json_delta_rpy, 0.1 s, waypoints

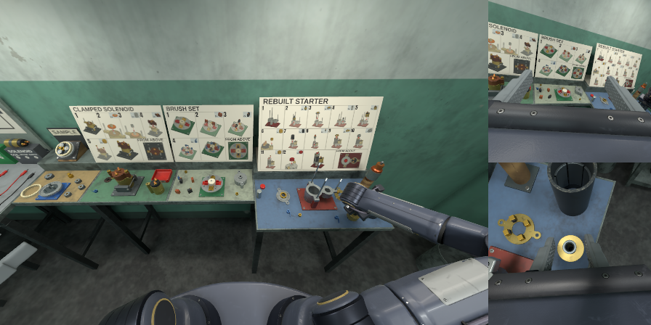R 443 -483 71, 23 -53 -82, -92 -39 0, 44. L 159 385 455, 95 -30 -7, -28 -94 20, 110. Base. Head 0 45. Camera 52 -1 749, 71 0 -71, 0 -100 0

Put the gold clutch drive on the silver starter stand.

{"right": {"position": {"x": -0.3, "y": 0.1, "z": 0.0}, "rotation": {"roll": 0.1, "pitch": -0.2, "yaw": 0.2}, "grip": 0.04}, "left": {"position": {"x": -0.7, "y": 0.8, "z": -0.1}}, "base": {"forward": 0.0, "left": -0.3, "turn_left": 0.0}, "head": {"pan": 0.2, "tilt": 0.0}}
